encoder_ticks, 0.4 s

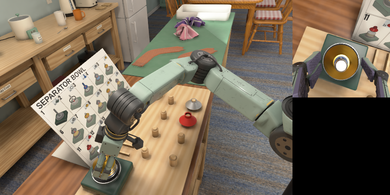R joints 29 107 -77 103 -91 85 -122, 747 237 102, 40 13 -91, 33 -95 0, 82. Torso joints 590. Base. Camera 418 532 648, 37 -70 -61, -91 -40 -9
2377,3264,1174,3223,1008,3019,659,82,590,0,0,2048

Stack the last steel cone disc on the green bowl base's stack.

2463,3283,1232,3338,1047,3047,730,90,590,0,0,2048
